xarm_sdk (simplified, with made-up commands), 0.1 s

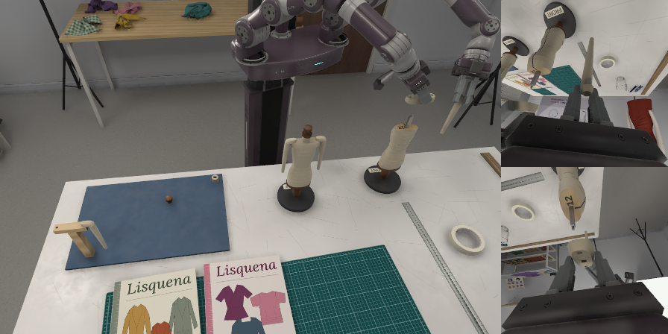R 579 167 393, 17 65 -74, -97 25 0, 38. L 615 312 360, 46 -44 -77, 69 73 0, 18. Base. Camera 1146 -667 975, -62 28 -73, 40 92 1
right.set_servo_cartesian([578.8, 166.7, 393.4, -179.7, 42.2, -104.5])
right.set_gripper_position(345)
left.set_servo_cartesian([615.2, 312.5, 359.8, -180.0, 39.2, 136.5])
left.set_gripper_position(165)
base.move(0.0, 0.0, 0.0)

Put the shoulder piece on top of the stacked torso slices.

right.set_servo_cartesian([578.7, 167.2, 390.2, -179.6, 42.1, -104.7])
right.set_gripper_position(303)
left.set_servo_cartesian([613.8, 314.9, 360.0, -179.9, 39.3, 136.6])
left.set_gripper_position(124)
base.move(-0.1, 0.1, 0.0)
